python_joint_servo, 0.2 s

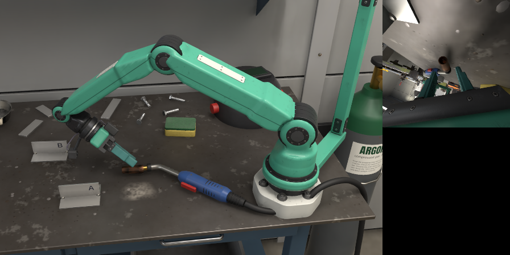R joints -25 60 69 103 -37, 383 179 43, -71 -33 -62, 68 -56 -47, 45. Camera -315 827 779, 50 -66 -56, -79 -61 1
arm.servo_j([-0.437, 1.040, 1.196, 1.803, -0.650])
arm.gripper.move(0.045)

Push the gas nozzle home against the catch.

arm.servo_j([-0.417, 0.900, 1.335, 1.639, -0.897])
arm.gripper.move(0.055)
